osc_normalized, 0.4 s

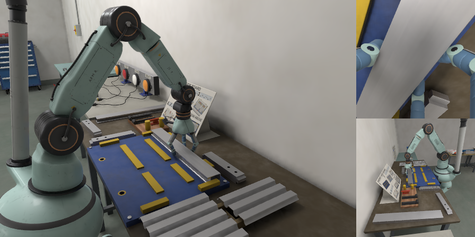R 422 -64 812, 1 0 -100, 97 -26 0, 55, tips 0 -46 146, 26 17 145, -23 18 145. Base. Camera -275 -774 1347, 64 68 -37, 72 -69 -1

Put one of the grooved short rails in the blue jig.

[0.000, 0.000, 0.000, 0.000, 0.000, 0.000, -0.02, 0.000, -0.176, 0.022, 0.126, 0.100, 0.024, -0.140, 0.104, 0.028, 0.000, 0.000, 0.000]
